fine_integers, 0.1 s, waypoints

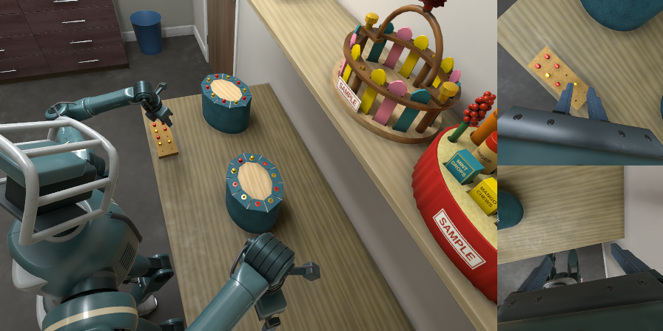R 385 -288 413, 0 0 -100, 0 -100 0, 110. L 320 530 149, 28 19 -94, 57 -82 0, 26. Base. Camera 263 -437 1080, 26 56 -79, 94 -33 7
38488,-28785,41287,-31411,3,0,11000,31958,52959,14898,-28638,-8933,-5021,2640,0,0,0

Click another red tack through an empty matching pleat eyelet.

38486,-28778,41296,-31413,2,-4,11000,28300,56787,8409,-27784,-10666,-4829,2640,5,73,2
